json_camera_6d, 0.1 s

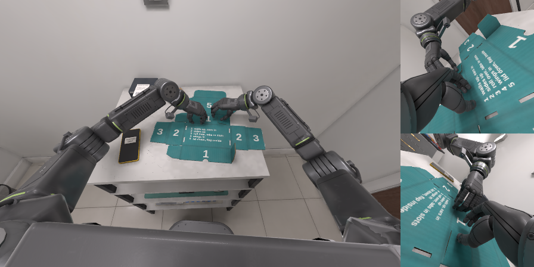R 79 -73 642, -33 48 81, -91 -40 -13, 26, tips 15 21 104, 18 59 105, 3 60 105, -10 60 102, -23 62 92. L -16 -50 635, 1 52 85, -100 5 -3, 25, tips 11 -23 104, 17 -61 106, 3 -60 105, -10 -60 102, -23 -62 92. Base. Camera 1355, 0 -59 -81
{"right": {"position": [0.079, -0.073, 0.642], "rotation": [-0.258, 0.782, -0.568, -0.909, -0.395, -0.131], "gripper": 0.026, "thumb": [0.015, 0.021, 0.104], "index": [0.018, 0.059, 0.105], "middle": [0.003, 0.060, 0.105], "ring": [-0.010, 0.060, 0.102], "little": [-0.023, 0.062, 0.092]}, "left": {"position": [-0.016, -0.050, 0.635], "rotation": [0.057, 0.850, -0.524, -0.998, 0.051, -0.025], "gripper": 0.025, "thumb": [0.011, -0.023, 0.104], "index": [0.017, -0.061, 0.106], "middle": [0.003, -0.060, 0.105], "ring": [-0.010, -0.060, 0.102], "little": [-0.023, -0.062, 0.092]}, "base": [0.000, 0.000, 0.000]}

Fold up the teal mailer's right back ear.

{"right": {"position": [0.091, -0.093, 0.612], "rotation": [-0.258, 0.784, -0.565, -0.909, -0.395, -0.134], "gripper": 0.026, "thumb": [0.013, 0.021, 0.104], "index": [0.018, 0.060, 0.105], "middle": [0.003, 0.059, 0.105], "ring": [-0.010, 0.060, 0.102], "little": [-0.023, 0.062, 0.092]}, "left": {"position": [-0.020, -0.017, 0.606], "rotation": [0.056, 0.850, -0.524, -0.998, 0.052, -0.021], "gripper": 0.027, "thumb": [0.012, -0.020, 0.104], "index": [0.017, -0.060, 0.106], "middle": [0.003, -0.060, 0.105], "ring": [-0.010, -0.060, 0.102], "little": [-0.023, -0.062, 0.092]}, "base": [0.000, 0.000, 0.000]}
